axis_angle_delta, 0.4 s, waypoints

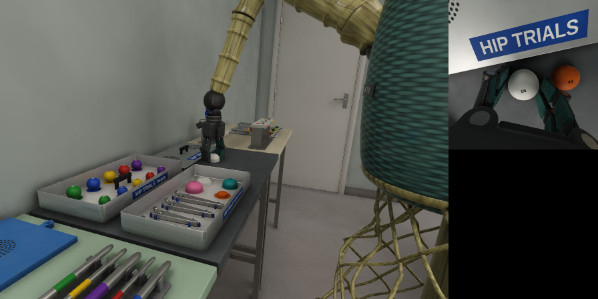R 627 -403 19, 0 0 -100, -61 -79 0, 64. Base. Camera 403 613 320, 17 -95 -25, -98 -18 4

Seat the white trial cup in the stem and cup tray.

position: 0.0 0.0 0.0; rotation: 0.13 -0.98 0.11 0.1; gripper: 5.1
base: 0.0 0.0 0.0
